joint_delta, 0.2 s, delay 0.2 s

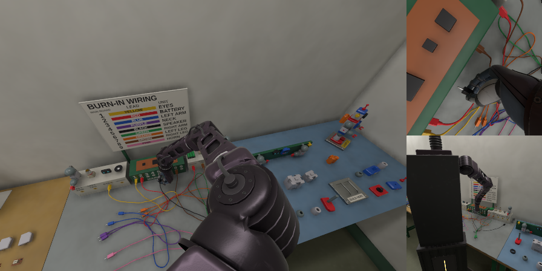R joints 52 47 -97 62 -83 41 -26, 475 -286 60, 53 50 -68, -63 -31 -72, 6, tips 14 30 105, 21 48 106, 5 49 105, -9 36 47, -18 35 42. Torso joints 832. Base. Head -60 46. Camera 91 -73 794, 35 -60 -72, -87 -50 0

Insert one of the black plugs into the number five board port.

R504492467505417447592494t505518493i496486494m500495498r500500500l500500500 B500500500 E501500
